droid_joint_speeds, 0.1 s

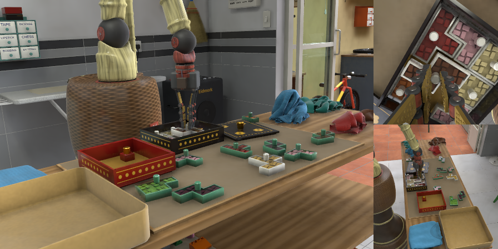R joints 17 7 43 109 1 21 60, 423 -121 88, 0 0 -100, -98 -20 0, 14. Torso joints 273. Base. Camera 1042 -1245 398, -47 85 -24, 88 47 -4

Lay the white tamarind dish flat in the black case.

[0.02, 0.03, 0.02, -0.02, 0.00, -0.04, -0.02, 1.00, 0.000, 0.000, 0.000, 0.00]
